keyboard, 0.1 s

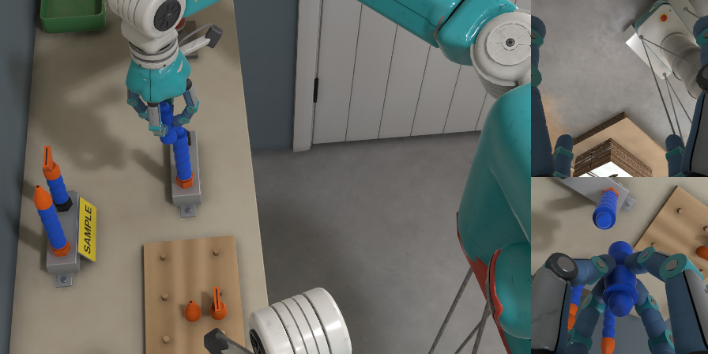R -139 894 750, 0 100 0, -16 0 -99, 16, tips 0 -14 122, 15 0 122, 0 15 122, -14 0 123. L 28 858 303, 0 100 0, -25 0 97, 126, tips 0 73 123, 73 0 123, 0 -73 123, -73 0 123. Base. Camera 1965, 0 81 59, 100 0 0

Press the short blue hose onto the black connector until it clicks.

R> r1 w26 e1 x15
